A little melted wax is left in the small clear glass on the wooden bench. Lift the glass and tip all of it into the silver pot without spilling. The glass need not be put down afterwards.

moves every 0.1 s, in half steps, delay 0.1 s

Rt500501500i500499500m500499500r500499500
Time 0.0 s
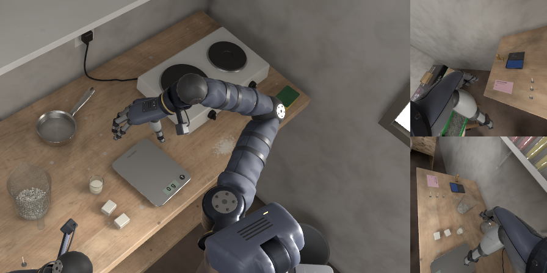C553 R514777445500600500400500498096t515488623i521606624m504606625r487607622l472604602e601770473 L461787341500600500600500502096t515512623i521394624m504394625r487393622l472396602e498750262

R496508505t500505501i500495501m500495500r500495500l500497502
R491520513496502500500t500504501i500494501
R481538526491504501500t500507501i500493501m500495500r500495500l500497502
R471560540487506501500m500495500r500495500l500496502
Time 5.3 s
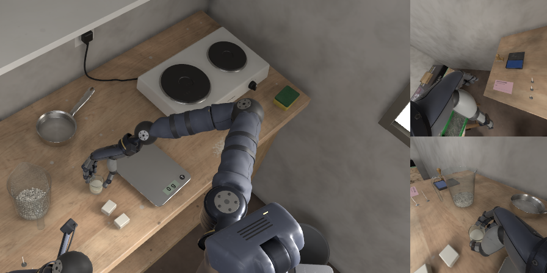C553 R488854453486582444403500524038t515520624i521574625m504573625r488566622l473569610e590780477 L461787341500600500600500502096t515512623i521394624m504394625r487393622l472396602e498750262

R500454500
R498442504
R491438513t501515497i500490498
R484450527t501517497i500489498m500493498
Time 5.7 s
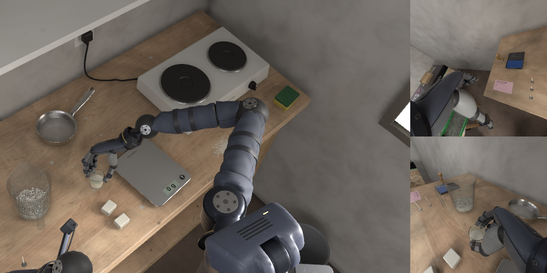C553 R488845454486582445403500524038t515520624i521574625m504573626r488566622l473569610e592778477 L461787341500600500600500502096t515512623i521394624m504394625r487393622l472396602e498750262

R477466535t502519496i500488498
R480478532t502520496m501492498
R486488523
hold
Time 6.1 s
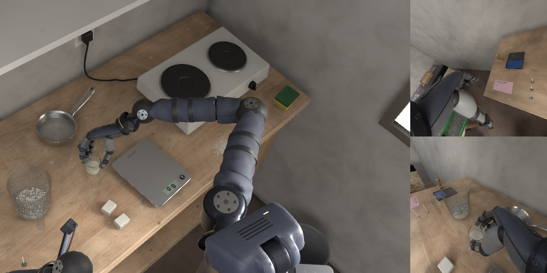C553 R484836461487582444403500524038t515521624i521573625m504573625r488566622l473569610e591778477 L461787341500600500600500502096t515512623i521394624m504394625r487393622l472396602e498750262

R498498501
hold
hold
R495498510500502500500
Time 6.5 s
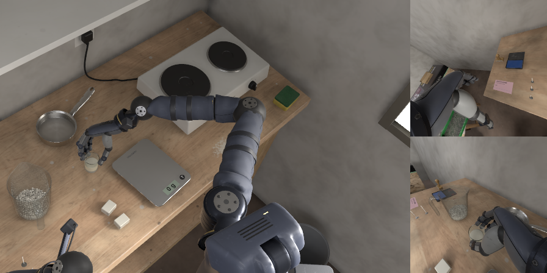C553 R483836462487582444403500524038t515521624i521573626m504573626r488566622l473569610e590778477 L461787341500600500600500502096t515512623i521394624m504394625r487393622l472396602e498750262

R489496524500506500500
R479494542500508500500
R467494561500512500500
R456494577500514500500
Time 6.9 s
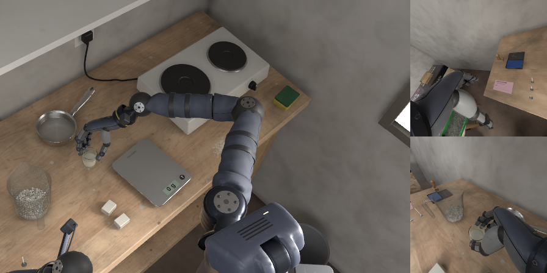C553 R480835467485582445404500527038t515521624i521573626m504573626r488566622l473569610e588779478 L461787341500600500600500502096t515512623i521394624m504394625r487393622l472396602e498750262

R451498587501514502500
R449502588501514502500
R451504587502514499500
R454504581510514496500
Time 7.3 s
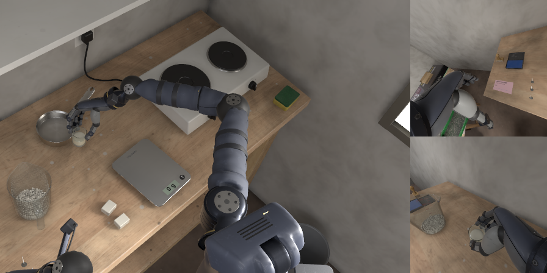C553 R470835486478582447407500537038t515521624i521573626m504573626r488566622l473569610e577780480 L461787341500600500600500502096t515512623i521394624m504394625r487393622l472396602e498750262

R457504572519512493500
R466504555528510487500
R475502539531508485500
R480500532531508485500
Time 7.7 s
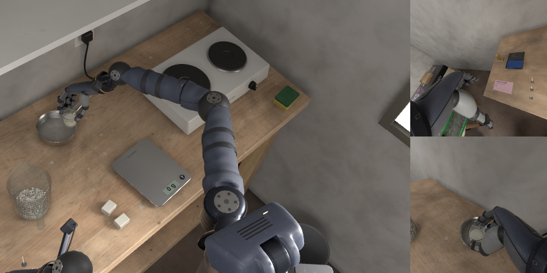C553 R460836502480589459411500545038t515521624i521573626m504573626r488566622l473569610e564780480 L461787341500600500600500502096t515512623i521394624m504394625r487393622l472396602e498750262

R482502528530508484500
R483504522526506486500
R486506518520506490500
R490506514513506494500
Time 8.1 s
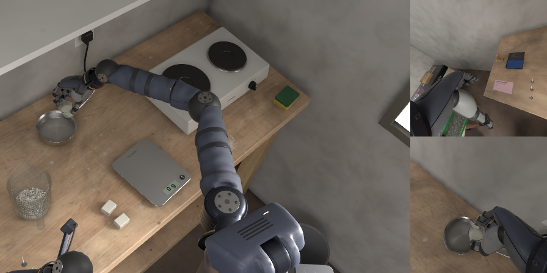C553 R457837509489597480413500550038t515521624i521573626m504573626r488566622l473569610e557780479 L461787341500600500600500502096t515512623i521394624m504394625r487393622l472396602e498750262

R495506510507504496500
R499504506503502498500
hold
R500500500
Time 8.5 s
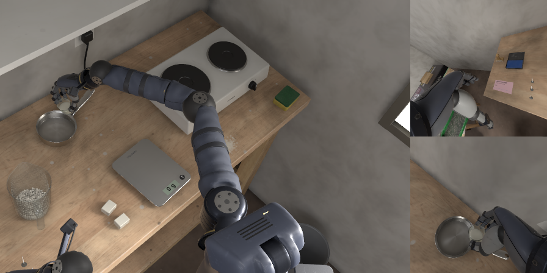C553 R455839512492599486415500553038t515521624i521573626m504573626r488566622l473569610e554781479 L461787341500600500600500502096t515512623i521394624m504394625r487393622l472396602e498750262

hold
hold
hold
hold
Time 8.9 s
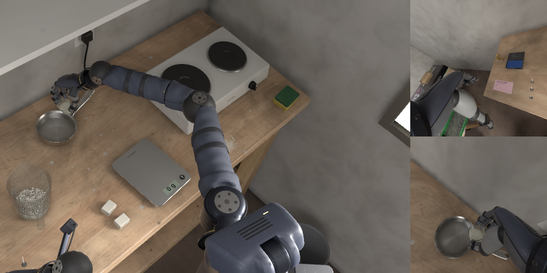C553 R455839512492599486415500553038t515521624i521573626m504573626r488566622l473569610e554781479 L461787341500600500600500502096t515512623i521394624m504394625r487393622l472396602e498750262

hold
hold
hold
R499500498507498496500
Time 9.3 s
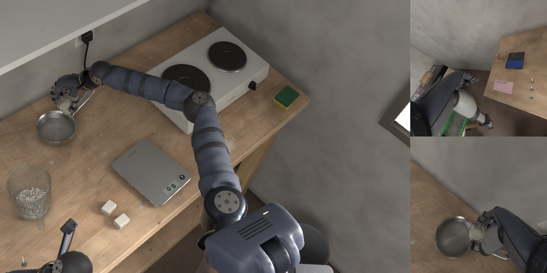C553 R455839512492599486415500553038t515521624i521573626m504573626r488566622l473569610e554781479 L461787341500600500600500502096t515512623i521394624m504394625r487393622l472396602e498750262

R498500497512494493500
R493500493520492490500
R493502493525490487500
R492502491526490486500e483492496 Le500500500
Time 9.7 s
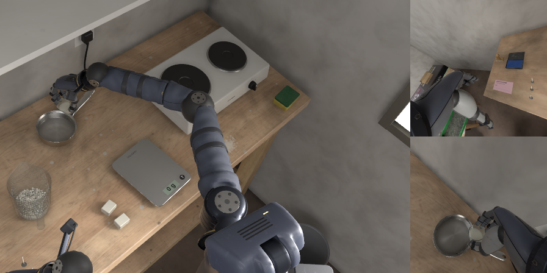C553 R454839512497600495413500549038t515521624i521573626m504573626r488566622l473569610e553781478 L461787341500600500600500502096t515512623i521394624m504394625r487393622l472396602e498750262

R493504493526490486500
R494502494524492490500
R496506493521492489500
R496504493520492490500
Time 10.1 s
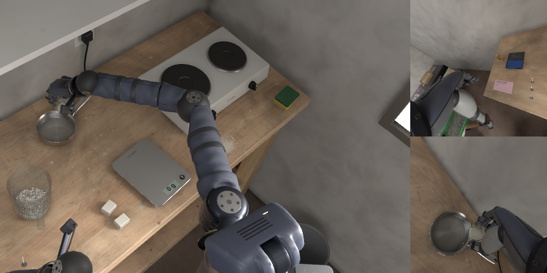C553 R453840511507599515410500543038t515521624i521573626m504573626r488566622l473569610e550780478 L461787341500600500600500502096t515512623i521394624m504394625r487393622l472396602e498750262

R496504493521492492500
R496504493521494492500
R496502493519494493500
R496502493519492493500
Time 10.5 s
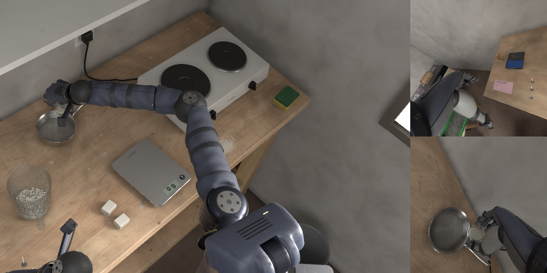C553 R453841511512594531407500538038t516521624i521573626m504573626r488566622l473569610e547780477 L461787341500600500600500502096t515512623i521394624m504394625r487393622l472396602e498750262

R497504495519492493500
R497506492519494493500
R497506492519494493500
R497504492520492494500
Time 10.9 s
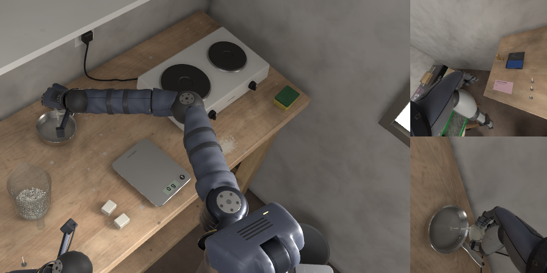C553 R452842510515588545405500533038t516521624i521573626m504573626r488566622l473569610e545780476 L461787341500600500600500502096t515512623i521394624m504394625r487393622l472396602e498750262

R497502492520492494500
R497500492520492494500
R497498492520494494500
R497496492520494494500
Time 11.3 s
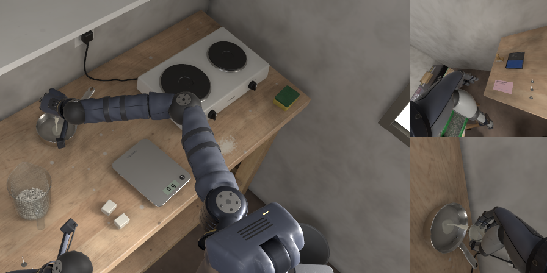C553 R451842509516579559404500527038t516521624i521573626m504573626r488566622l473569610e544781476 L461787341500600500600500502096t515512623i521394624m504394625r487393622l472396602e498750262

R497496492520492494500
R499498494520492494500
R499498494520494494500
R499496491521494496500
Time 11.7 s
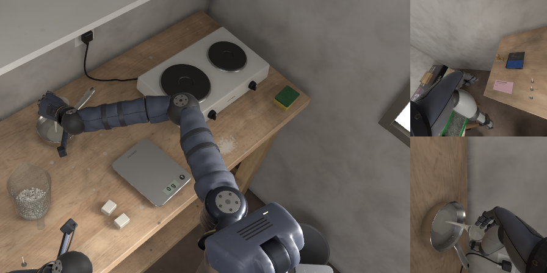C553 R450841508516569571402500521038t516521624i521573626m504573626r488566622l473569610e543781475 L461787341500600500600500502096t515512623i521394624m504394625r487393622l472396602e498750262

R498498489521492496500e492496498
R499498491521492496500
R499496491524492497500
R502498492526492496500
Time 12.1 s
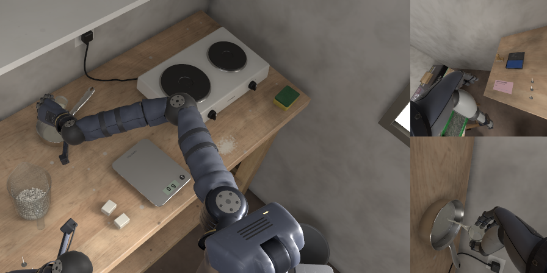C553 R450840507513556582401500516038t516521624i521573626m504573626r488566622l473569610e541781475 L461787341500600500600500502096t515512623i521394624m504394625r487393622l472396602e498750262

R499496491527492497500
R499496491528490496500
R501498490528490496500
R500498493527492497500
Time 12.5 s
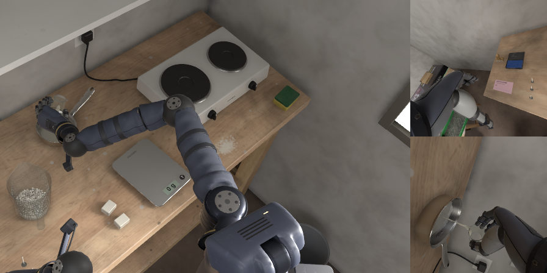C553 R450839505508537592400500509038t516521624i521573626m504573626r488566622l473569610e539782474 L461787341500600500600500502096t515512623i521394624m504394625r487393622l472396602e498750262

R501498494522492498500
R502500496516494499500
R501500497510498501500t502513497i499491498m500493498
hold
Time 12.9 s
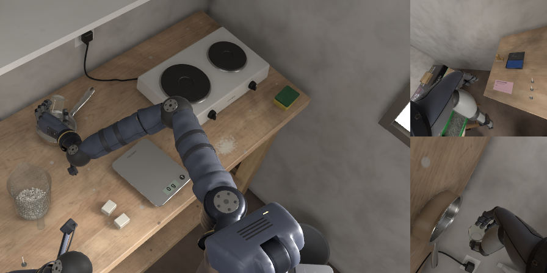C553 R450838504503521598400500503038t516521624i521573626m504573626r488566622l473569610e538784474 L461787341500600500600500502096t515512623i521394624m504394625r487393622l472396602e498750262

Rt501513497
Rt500514497m500494498
hold
hold
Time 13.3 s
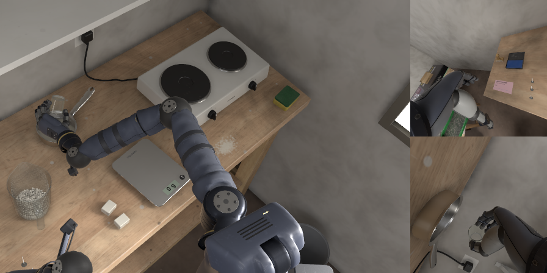C553 R450838504503519598400500503038t517520624i521573625m504572625r488566622l473569610e538784474 L461787341500600500600500502096t515512623i521394624m504394625r487393622l472396602e498750262

hold
hold
hold
hold
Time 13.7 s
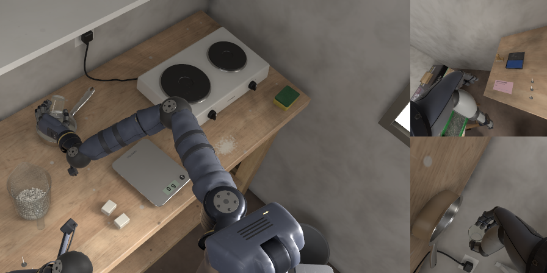C553 R450838504503519598400500503038t517520624i521573625m504572625r488566622l473569610e538784474 L461787341500600500600500502096t515512623i521394624m504394625r487393622l472396602e498750262

hold
hold
Rt499515498i500492499
hold
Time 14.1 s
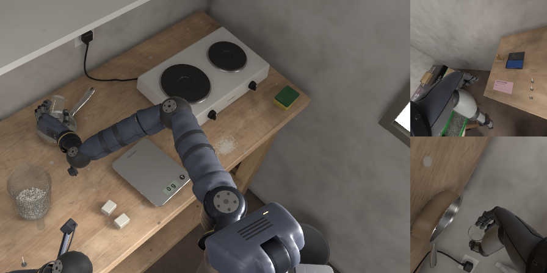C553 R450838504503519598400500503038t517520624i521573625m504572625r488566622l473569610e538784474 L461787341500600500600500502096t515512623i521394624m504394625r487393622l472396602e498750262

hold
hold
hold
hold
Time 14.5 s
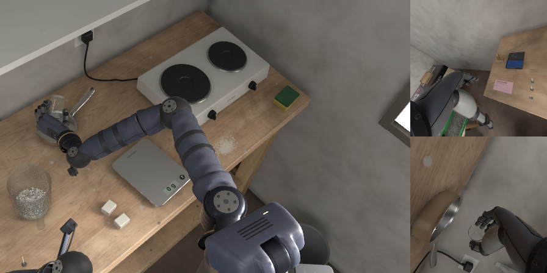C553 R450838504503519598400500503038t515520625i521573626m504573625r488566622l473569610e538784474 L461787341500600500600500502096t515512623i521394624m504394625r487393622l472396602e498750262

hold
hold
hold
hold
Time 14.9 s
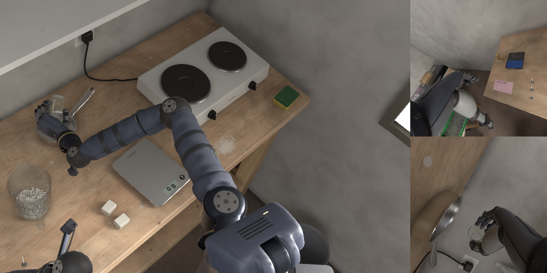C553 R450838504503519598400500503038t515520625i521573626m504573625r488566622l473569610e538784474 L461787341500600500600500502096t515512623i521394624m504394625r487393622l472396602e498750262

hold
hold
hold
hold
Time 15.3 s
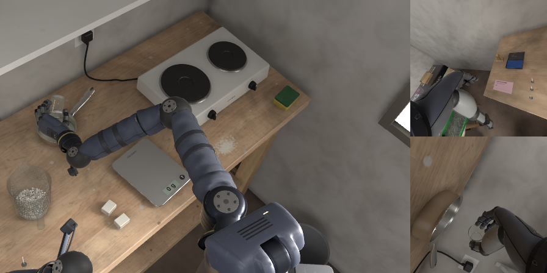C553 R450838504503519598400500503038t515520625i521573626m504573625r488566622l473569610e538784474 L461787341500600500600500502096t515512623i521394624m504394625r487393622l472396602e498750262

hold
hold
hold
hold
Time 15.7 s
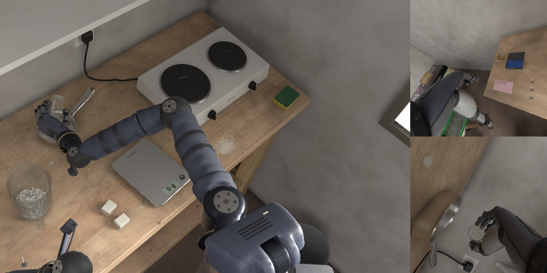C553 R450838504503519598400500503038t515520625i521573626m504573625r488566622l473569610e538784474 L461787341500600500600500502096t515512623i521394624m504394625r487393622l472396602e498750262

hold
hold
hold
hold
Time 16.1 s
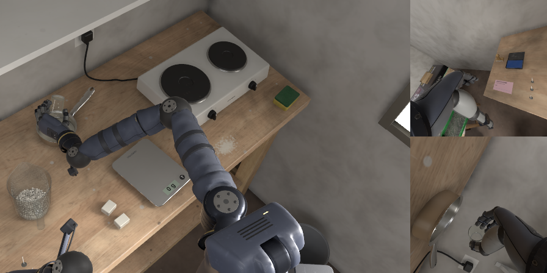C553 R450838504503519598400500503038t515520625i521573626m504573625r488566622l473569610e538784474 L461787341500600500600500502096t515512623i521394624m504394625r487393622l472396602e498750262

hold
hold
hold
hold
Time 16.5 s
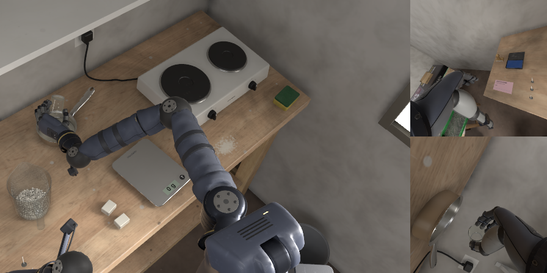C553 R450838504503519598400500503038t515520625i521573626m504573625r488566622l473569610e538784474 L461787341500600500600500502096t515512623i521394624m504394625r487393622l472396602e498750262

hold
hold
hold
hold
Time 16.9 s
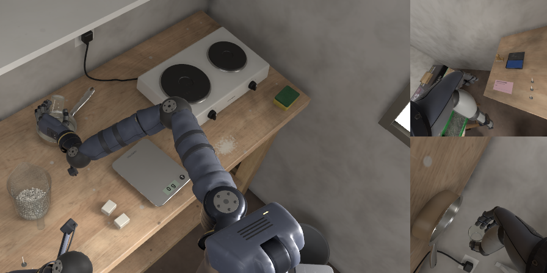C553 R450838504503519598400500503038t515520625i521573626m504573625r488566622l473569610e538784474 L461787341500600500600500502096t515512623i521394624m504394625r487393622l472396602e498750262

hold
hold
hold
R501494502493502500500
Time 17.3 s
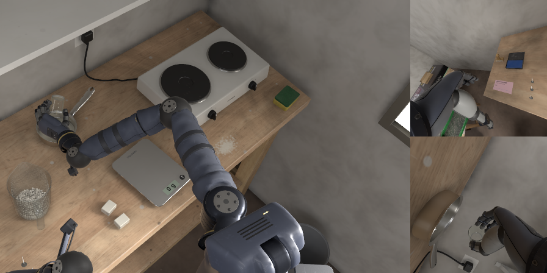C553 R450838504503519598400500503038t515520625i521573626m504573625r488566622l473569610e538784474 L461787341500600500600500502096t515512623i521394624m504394625r487393622l472396602e498750262

R500490504484504501500
R500486507475506502500
R500484507468508501500
R501482509466508502500t500516496i499491498
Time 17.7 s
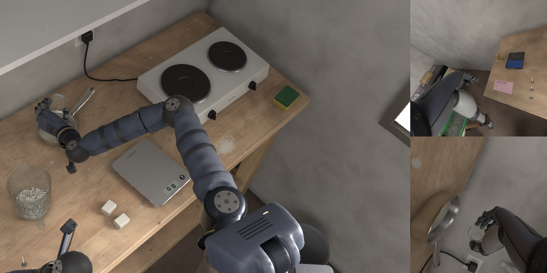C553 R450837505506530595400500506038t515520625i521573626m504573625r488566622l473569610e540783474 L461787341500600500600500502096t515512623i521394624m504394625r487393622l472396602e498750262

R501482509465508505500
R502484511465510505500t500517496i499490498
R500482512464510503500t500514497i500492499
R502484511465508505500
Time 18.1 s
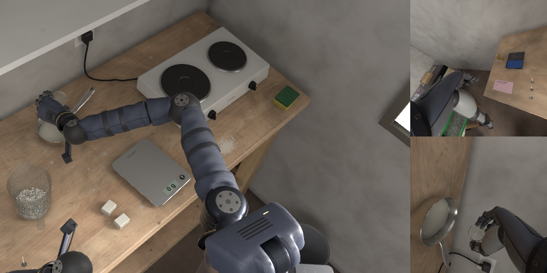C553 R450834506511555583401500513038t515520624i521573625m504573625r488566622l473569610e544781476 L461787341500600500600500502096t515512623i521394624m504394625r487393622l472396602e498750262

R503486508465508508500
R504488507465510508500
R509486506467510507500
R513486501467510507500
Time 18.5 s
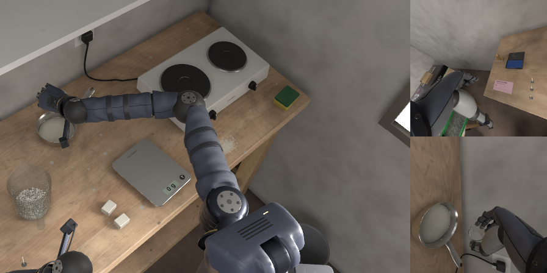C553 R450832508513576564402499520038t515520624i521573626m504573625r488566622l473569610e547779477 L461787341500600500600500502096t515512623i521394624m504394625r487393622l472396602e498750262

R515488498465508508500
R518490496466508510500
R524490492466510510500
R527490490466510510500
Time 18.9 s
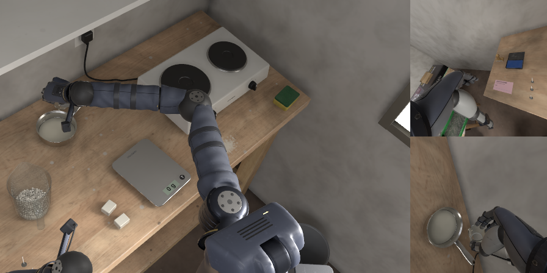C553 R454830507511590541404500527038t515520624i521573626m504573625r488566622l473569610e552779478 L461787341500600500600500502096t515512623i521394624m504394625r487393622l472396602e498750262

R526490489467510511500
R528492487467510511500
R529492486467508511500
R528494485468508513500
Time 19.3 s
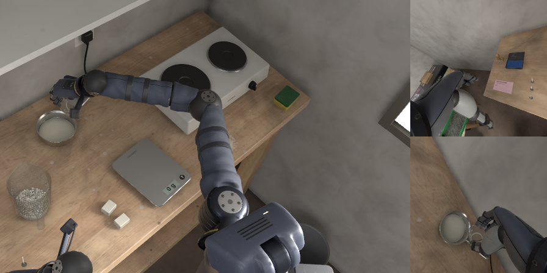C553 R459829503505599516406500534038t515520624i521573626m504573625r488566622l473569610e559779479 L461787341500600500600500502096t515512623i521394624m504394625r487393622l472396602e498750262

R530494484466510514500t501515497i499491498
R530494484466510514500e543510501
R526494486468510513500t502518496i499490498m501493498e542514500 Le500504500
R525496487469508515500e538514497
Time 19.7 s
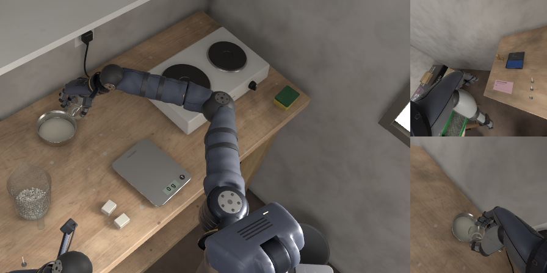C553 R465827499495599490409499541038t515520624i521573626m504573625r488566622l473569610e569780480 L461788341500600500600500502096t515512623i521394624m504394625r487393622l472396602e498750262

R522496486467508516500t501514497i500492498m501494498
R521496489467510516500t501515497i500491499
R518496491470510516500t501514497m500494499
R513496494472508515500
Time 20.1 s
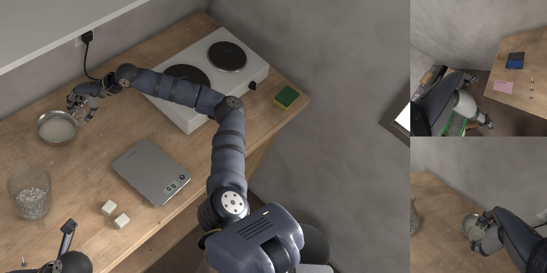C553 R470826495482593467412500548038t515520624i521573625m505573625r488566622l473569610e578783479 L461787341500600500600500502096t515512623i521394624m504394625r487393622l472396602e498750262

R508498495475506513500
R503498498485504510500
R502498499492504505500
R502498499495502503500
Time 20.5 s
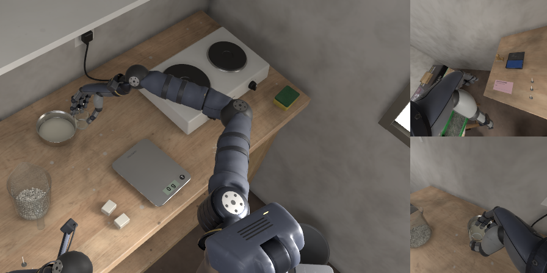C553 R471825493471583453415499552038t515520624i521573626m504573626r488566622l473569610e582785479 L461787341500600500600500502096t515512623i521394624m504394625r487393622l472396602e498750262

R502500499498500501500
R500500500
hold
hold
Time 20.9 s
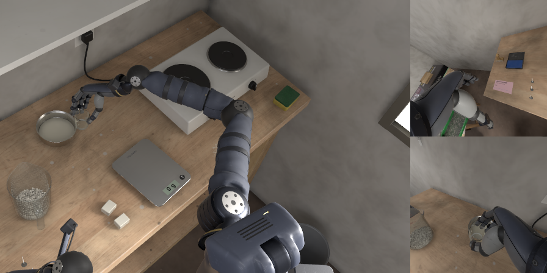C553 R472825493469582452415500553038t515520624i521573626m504573626r488566622l473569610e583785479 L461787341500600500600500502096t515512623i521394624m504394625r487393622l472396602e498750262

hold
hold
hold
hold
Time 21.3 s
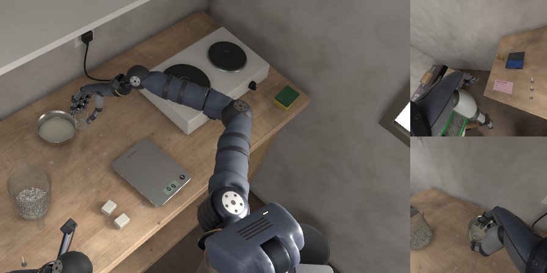C553 R471825493470582452415500553038t515520624i521573626m504573626r488566622l473569610e583785479 L461787341500600500600500502096t515512623i521394624m504394625r487393622l472396602e498750262

hold
hold
hold
hold
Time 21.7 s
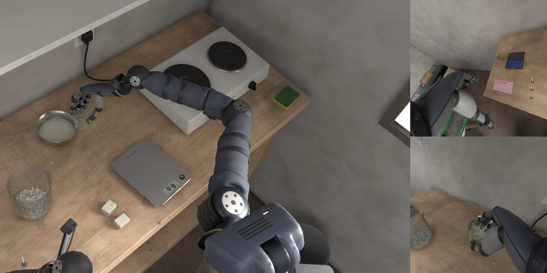C553 R471825493470582452415500553038t515520624i521573626m504573626r488566622l473569610e583785479 L461787341500600500600500502096t515512623i521394624m504394625r487393622l472396602e498750262

hold
hold
hold
hold
